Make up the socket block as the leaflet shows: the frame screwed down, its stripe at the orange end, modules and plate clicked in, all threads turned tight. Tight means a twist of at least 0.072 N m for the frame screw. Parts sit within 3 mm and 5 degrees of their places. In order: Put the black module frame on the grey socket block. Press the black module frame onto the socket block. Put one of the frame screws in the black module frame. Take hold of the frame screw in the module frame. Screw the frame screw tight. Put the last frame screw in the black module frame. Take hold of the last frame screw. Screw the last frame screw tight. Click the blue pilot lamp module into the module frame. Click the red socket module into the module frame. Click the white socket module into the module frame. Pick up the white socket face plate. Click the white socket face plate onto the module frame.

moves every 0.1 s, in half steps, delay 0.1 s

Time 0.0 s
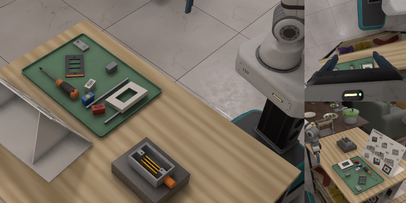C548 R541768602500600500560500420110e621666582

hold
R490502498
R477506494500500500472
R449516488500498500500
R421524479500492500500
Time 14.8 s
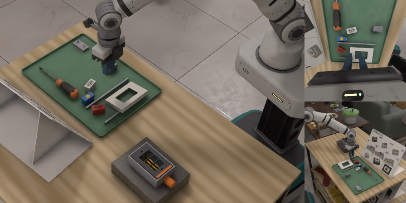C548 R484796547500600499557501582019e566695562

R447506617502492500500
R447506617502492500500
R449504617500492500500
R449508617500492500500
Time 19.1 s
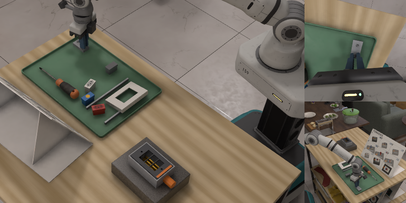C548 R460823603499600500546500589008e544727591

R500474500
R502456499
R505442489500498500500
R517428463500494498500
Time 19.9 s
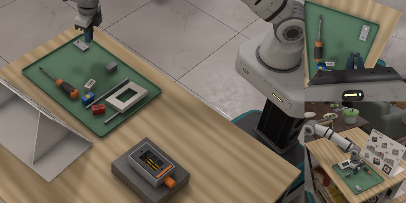C548 R467803587499600500537500593008e552711584

R555486384499472498500
R555488384498472500500
R555488384500472500500
R555488382500472500500
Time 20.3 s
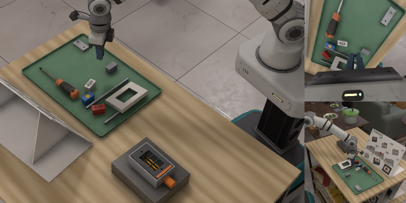C548 R479800562500600500516500599008e560700572

R555490382498472500500
R555490384499472498500
R555490384499472498500
R555488384500472500500
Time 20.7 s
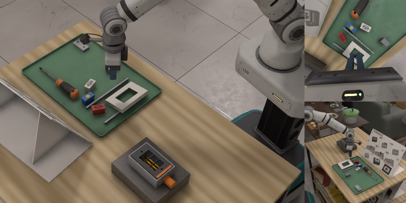C548 R490798537500600500496500600008e568694560

R555488384500472500500
R555488384498472500500
R553490383498472500500
R555488384498472500500
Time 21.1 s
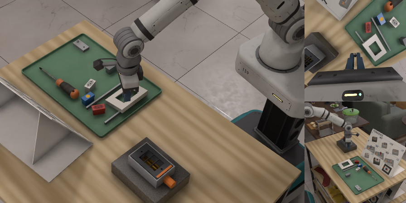C548 R502795511500600500475500597008e574692549

R555488382500472500500
R555490384500474500500
R553490383498476500500
R552492387498478500500
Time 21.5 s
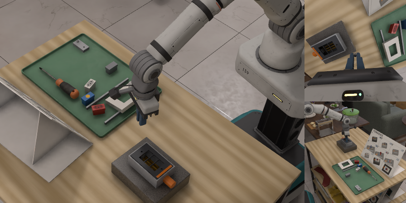C548 R514793486500600500456500590008e580693538

R551494391500478500500
R546500404500482500500
R538506419498486500500
R529512439498492500500
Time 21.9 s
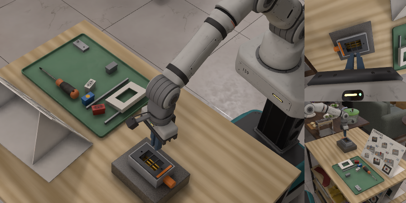C548 R524792464500600500443499582008e584698526

R522520454
R512524474
R505524489
R500516498
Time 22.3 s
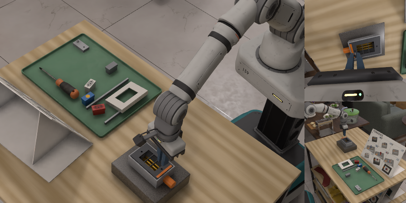C548 R528797456500600500441500581008e585702520

R500512500
hold
R500502500
hold
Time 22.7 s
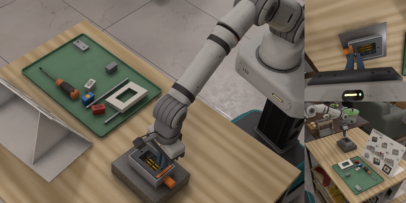C548 R528799455500600500441500581008e585703519

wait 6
R500502502
R501508502
R502510500
R500512500
R500512500
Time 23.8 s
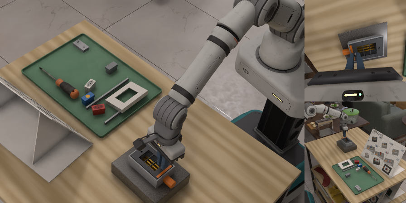C548 R528801455500600500441500581008e584704519

R500512502
R502510500
R500510500500498500500
R500510500
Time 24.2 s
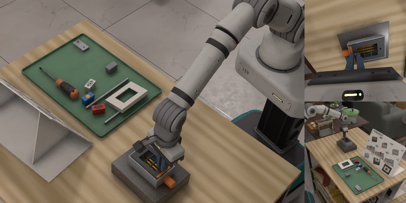C548 R528803455500600500441500581008e584705519

R500510500
R500510500
hold
hold
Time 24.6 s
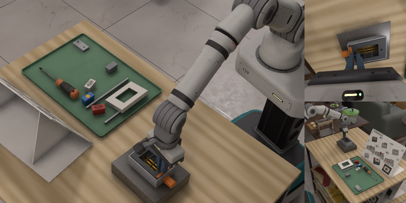C548 R528805455500600500441500581008e584705518

R500506500500528500500
R500506500500558500500
R500506500500586500500
R500506500500604500500
